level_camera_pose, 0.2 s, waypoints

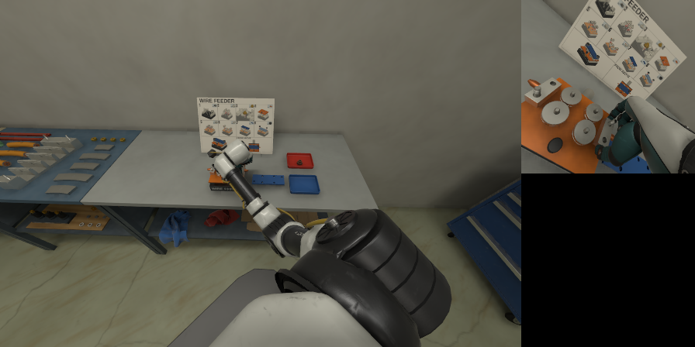R -89 588 573, 1 100 0, 3 0 100, 30, tips 15 15 124, 14 76 125, 6 45 62, -11 43 56, -22 42 51. Base. Head -43 47. Camera 675, 0 73 68, 100 0 0
R478647393501600500503500600030t500500500i500500500m500500500r500500500l500500500 B500500500 E500500

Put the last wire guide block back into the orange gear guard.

R478647393501600500503500600015t501516497i502484497l501499500
